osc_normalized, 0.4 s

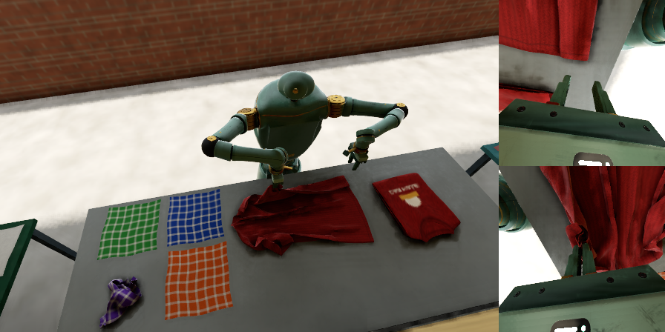R 440 -168 948, 0 -1 -100, 100 -4 0, 5. L 380 273 920, 0 0 -100, -100 0 0, 42. Base. Camera 1090 -370 1955, -62 8 -78, 18 98 -4

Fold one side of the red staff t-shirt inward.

[0.000, 0.000, 0.000, 0.000, 0.000, 0.000, 0.89, 0.061, -0.003, -0.003, 0.000, 0.000, 0.000, 0.24, -0.056, 0.000, 0.000]
